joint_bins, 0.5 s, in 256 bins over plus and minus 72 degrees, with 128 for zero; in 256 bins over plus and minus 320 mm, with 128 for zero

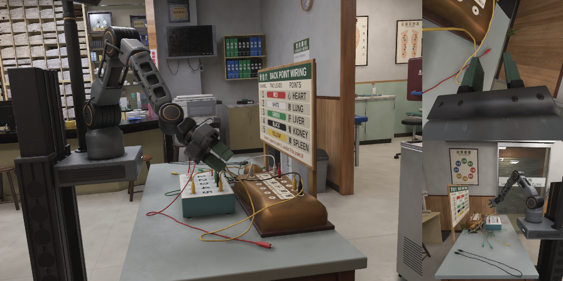R joints 55 35 106 114 23 -27, 452 -436 190, 70 -37 -61, 39 -52 76, 36. Torso joints 546. Base. Camera 323 -1284 390, 11 98 -16, 99 -12 -6

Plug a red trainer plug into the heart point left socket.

128 154 97 152 124 172 96 128 128 128 128
